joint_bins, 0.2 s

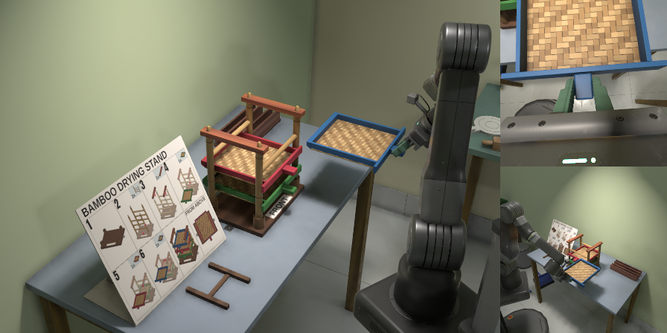R joints 42 26 96 44 53 -96, 441 -243 222, 52 27 -81, 47 -88 0, 26. Torso joints 491. Base. Camera -670 927 1253, 70 -42 -57, -52 -85 -1

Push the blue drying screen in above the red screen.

119 107 151 130 121 133 0 128 128 128 128
